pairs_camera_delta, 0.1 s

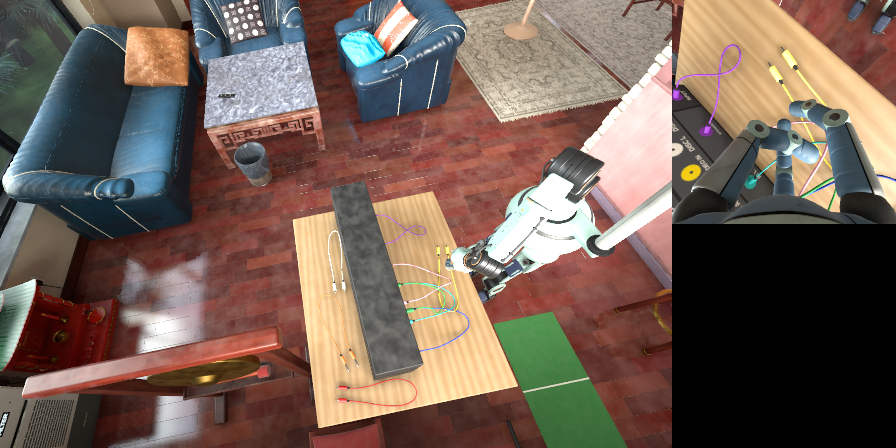R 465 135 1202, -5 4 100, 28 96 -2, 23, tips 0 28 103, 13 8 147, -13 8 146. Base. Camera 1254, -9 -51 -86

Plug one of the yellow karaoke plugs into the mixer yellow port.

position x=+18 y=-8 z=+42 rotation rx=+6.0 ry=+5.1 rz=+10.3 grip=+1 thumb thumb_x=+0 thumb_y=+0 thumb_z=-1 index index_x=+0 index_y=+1 index_z=+0 middle middle_x=+0 middle_y=+0 middle_z=+0 | base forward=+0 left=+0 turn_left=+0.0
